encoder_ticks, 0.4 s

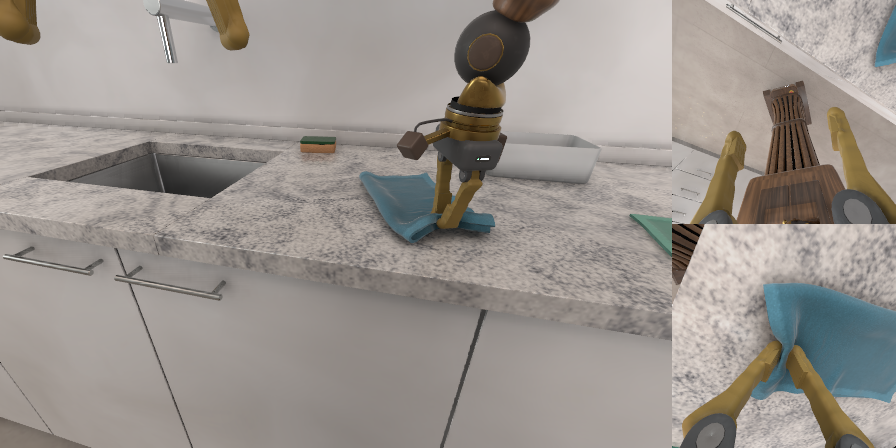R joints 136 32 -3 111 -58 -22 -40, 431 -392 1011, 11 -4 -99, 92 -38 11, 7. L joints 122 2 75 83 123 82 -105, 426 -59 1225, 0 0 -100, 0 -100 0, 100. Torso joints 535. Camera 169 -47 1206, 76 -46 -47, -52 -86 1
3596,2409,2010,3306,1391,1798,1594,7,3434,2068,2902,2992,3444,2981,850,100,535

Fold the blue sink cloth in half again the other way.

3621,2475,2116,3149,1501,1556,1459,6,3434,2068,2901,2991,3444,2981,849,100,535
